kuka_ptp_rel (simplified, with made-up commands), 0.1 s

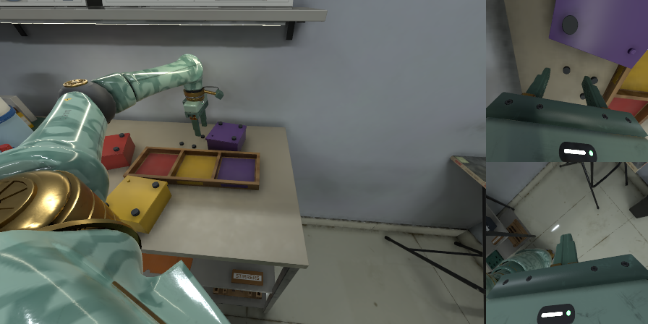R joints 121 130 -86 126 -112 99 -43, 295 -529 123, 49 9 -86, 16 -99 -1, 0. L joints 104 73 -91 71 126 -110 -25, 502 575 45, 0 0 -100, -84 -53 0, 62. Torso joints 234. Base. Head 42 43. Camera 174 56 413, 54 49 -68, 67 -74 0

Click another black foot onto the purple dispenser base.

; hold
